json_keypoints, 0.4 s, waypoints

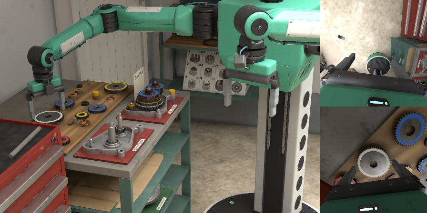R 576 -622 52, 0 -1 -100, -96 28 0, 110. L 675 236 307, 0 0 -100, 0 -100 0, 110. Base. Camera 1765 771 836, -74 -55 -40, -58 81 -3
{"right": {"points": [576.3, -621.3, 172.2, 638.5, -640.1, 52.2, 513.6, -604.3, 52.1]}, "left": {"points": [675.4, 235.7, 426.7, 675.2, 170.8, 306.6, 675.1, 300.8, 306.7]}, "base": [0.0, 0.0, 0.000]}

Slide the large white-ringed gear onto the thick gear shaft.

{"right": {"points": [576.7, -619.9, 151.4, 639.0, -638.7, 31.5, 514.0, -602.9, 31.4]}, "left": {"points": [675.3, 235.9, 426.6, 675.2, 170.9, 306.6, 675.1, 300.9, 306.6]}, "base": [0.0, -0.1, 0.000]}
